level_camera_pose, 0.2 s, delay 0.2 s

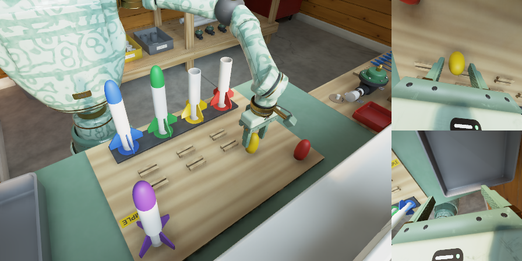R -475 371 253, 0 100 0, -90 0 -43, 110. L 188 552 507, 0 100 1, -83 0 -56, 57. Base. Camera 620, 1 71 70, 100 -1 0
R381593313500600500410500457110 L547638377500600501417500444057 B500500500

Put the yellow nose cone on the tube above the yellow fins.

L547643377500600500417500444057
